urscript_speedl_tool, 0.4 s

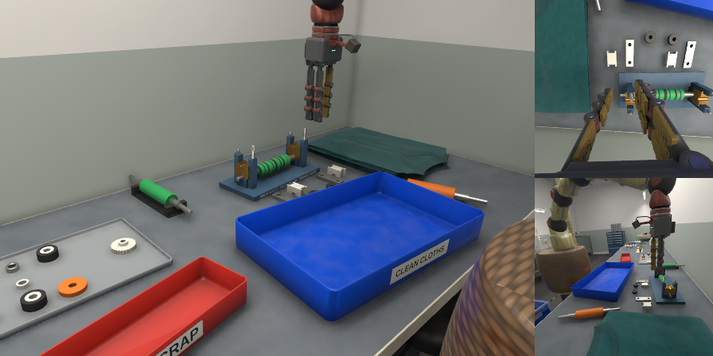R 139 262 1048, 0 100 0, -64 0 -77, 39. Base. Camera 434, 1 39 92, 100 -2 0

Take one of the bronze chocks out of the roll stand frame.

speedl(in_tool([-0.109, 0.028, 0.049, -0.02, 0.01, 0.07]), a=5)
rq_move(180)
set_base([0.000, 0.000, 0.000])
